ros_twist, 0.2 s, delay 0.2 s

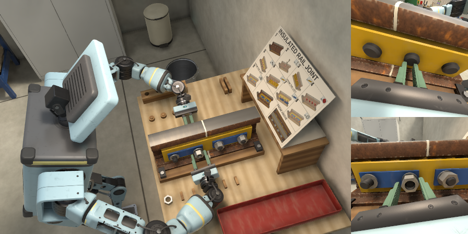R 569 -77 99, -1 100 0, 98 1 19, 48. L 568 78 98, 3 -91 -42, -100 -4 1, 16. Base. Camera 458 -764 1316, 4 61 -79, 97 -21 -12

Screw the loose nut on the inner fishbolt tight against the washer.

right_twist: {linear: {x: -0.003, y: 0.002, z: -0.002}, angular: {x: 0.00, y: 0.43, z: 0.00}}
right_gripper: {position: 0.028}
left_twist: {linear: {x: 0.000, y: 0.000, z: 0.000}, angular: {x: 0.00, y: 0.00, z: 0.00}}
left_gripper: {position: 0.016}
cmd_vel: {linear: {x: 0.000, y: 0.000}, angular: {z: 0.00}}
